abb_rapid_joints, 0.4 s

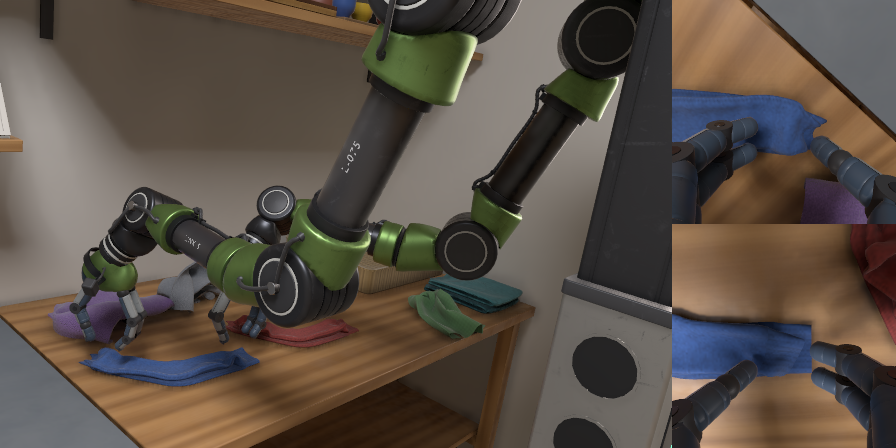R joints -26 15 80 36 -78 113, 516 57 59, 0 0 -100, 0 -100 0, 42, tips 0 -30 145, 12 29 146, -12 29 146. L joints 0 15 81 -24 -63 -141, 616 259 59, 0 0 -100, 83 56 0, 42, tips 0 30 146, 12 -29 147, -12 -29 146. Torso joints 697. Base. Camera -266 745 533, 63 -74 -23, -74 -66 13
T_ROB_R: MoveAbsJ [-25.5,15.4,80.2,36.2,-78.2,113.4], vmax, fine, tool0;
T_ROB_R: g_MoveTo 42.2;
T_ROB_R: Set_thumb [0.0,-30.2,145.2];
T_ROB_R: Set_index [11.5,29.0,146.5];
T_ROB_R: Set_middle [-11.5,29.1,146.3];
T_ROB_L: MoveAbsJ [-0.2,14.6,81.4,-23.8,-63.3,-141.2], vmax, fine, tool0;
T_ROB_L: g_MoveTo 42.0;
T_ROB_L: Set_thumb [0.0,30.2,145.6];
T_ROB_L: Set_index [11.5,-29.0,146.5];
T_ROB_L: Set_middle [-11.5,-28.9,146.5];
Set_torso [697.4];
Set_base [0.0,0.0,0.0];

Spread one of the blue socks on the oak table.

T_ROB_R: MoveAbsJ [-25.5,15.4,81.3,36.1,-79.3,114.1], vmax, fine, tool0;
T_ROB_R: g_MoveTo 42.8;
T_ROB_R: Set_thumb [0.0,-30.6,145.2];
T_ROB_R: Set_index [11.5,29.3,146.4];
T_ROB_R: Set_middle [-11.5,29.5,146.3];
T_ROB_L: MoveAbsJ [-0.2,14.7,82.4,-23.5,-64.3,-141.7], vmax, fine, tool0;
T_ROB_L: g_MoveTo 42.7;
T_ROB_L: Set_thumb [0.0,30.6,145.6];
T_ROB_L: Set_index [11.5,-29.4,146.5];
T_ROB_L: Set_middle [-11.5,-29.2,146.4];
